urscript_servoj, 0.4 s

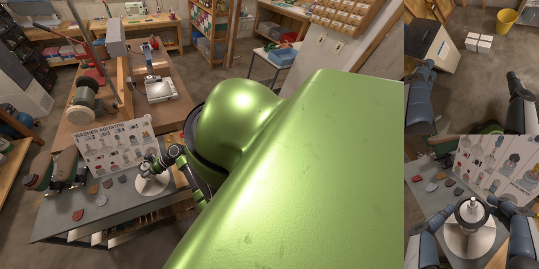R joints 34 -13 116 59 -91 33, 502 -307 183, 83 3 -56, 12 -99 12, 60, tips 0 -40 146, 12 35 147, -12 40 147. L joints 85 -7 108 45 -85 47, 224 659 120, 24 63 -74, 83 -52 -18, 126, tips 0 75 145, 12 -74 147, -12 -74 147. Torso joints 707. Base. Head -66 50. Camera 63 -70 909, 26 -59 -76, -91 -41 0
servoj([0.5867, -0.2261, 2.0305, 1.0308, -1.5906, 0.5819]) # right
rq_move(133) # right
set_thumb([0.000, -0.040, 0.146]) # right
set_index([0.012, 0.035, 0.147]) # right
set_middle([-0.012, 0.040, 0.147]) # right
servoj([1.4791, -0.1215, 1.8770, 0.7817, -1.4862, 0.8159]) # left
rq_move(0) # left
set_thumb([0.000, 0.075, 0.145]) # left
set_index([0.012, -0.074, 0.147]) # left
set_middle([-0.012, -0.074, 0.147]) # left
set_torso([0.707])
set_base([0.000, 0.000, 0.0000])
set_head([-1.1484, 0.8707])

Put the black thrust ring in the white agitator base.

servoj([0.5854, -0.2328, 1.8944, 1.0312, -1.5169, 0.4618]) # right
rq_move(163) # right
set_thumb([0.000, -0.036, 0.145]) # right
set_middle([-0.012, 0.035, 0.147]) # right
set_base([0.000, 0.000, 0.0003])
